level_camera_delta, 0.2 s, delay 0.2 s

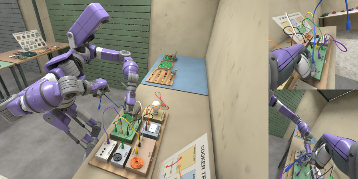R -152 418 664, 24 90 37, 61 -43 66, 0, tips 18 39 107, 19 53 108, 7 45 63, -10 43 57. L -58 615 768, -34 93 -12, -31 0 95, 0, tips 17 -36 107, 20 -53 109, 7 -45 63, -10 -44 56. Base. Camera 694, 0 50 86, 100 -1 0

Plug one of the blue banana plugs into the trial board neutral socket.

R500500500t501506497i501495497m500501500r500500500 L500500500t501493497i501507495m500500499r500500500
